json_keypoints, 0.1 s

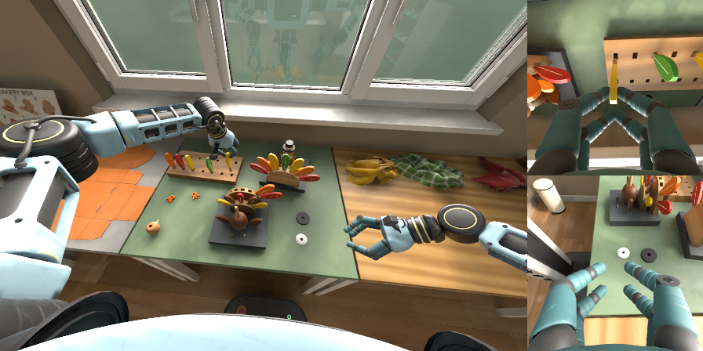R 323 -231 134, 2 73 -68, 100 -1 2, 23, tips 19 -20 131, 19 20 131, -19 20 131, -19 -20 131. L 621 191 158, 33 -3 -94, 11 99 1, 3, tips 19 8 131, 19 -12 131, -19 -5 130, -19 5 130. Base. Camera 129 6 637, 62 6 -78, 9 -100 0
{"right": {"points": [320.5, -318.5, 216.4, 301.7, -230.8, 133.7, 345.1, -231.3, 134.7], "thumb": [18.5, -19.7, 130.7], "index": [18.6, 19.9, 131.4], "middle": [-18.6, 19.7, 130.9], "ring": [-18.6, -19.8, 131.1]}, "left": {"points": [580.5, 194.4, 271.3, 621.7, 202.1, 158.3, 619.3, 179.3, 158.1], "thumb": [18.6, 7.7, 130.7], "index": [18.6, -11.5, 131.1], "middle": [-18.6, -5.4, 129.9], "ring": [-18.6, 5.0, 130.3]}, "base": [0.0, 0.0, 0.000]}

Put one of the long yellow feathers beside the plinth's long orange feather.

{"right": {"points": [320.6, -318.4, 216.4, 302.0, -230.9, 133.6, 345.2, -231.4, 134.6], "thumb": [18.5, -20.1, 130.7], "index": [18.6, 20.5, 130.5], "middle": [-18.6, 19.3, 130.9], "ring": [-18.6, -19.3, 131.2]}, "left": {"points": [568.2, 176.1, 302.0, 602.6, 174.8, 186.6, 595.4, 156.2, 186.3], "thumb": [18.7, -7.4, 122.9], "index": [18.6, 11.5, 119.2], "middle": [-18.6, 13.3, 118.4], "ring": [-18.6, -14.6, 118.6]}, "base": [0.1, 0.2, 0.000]}
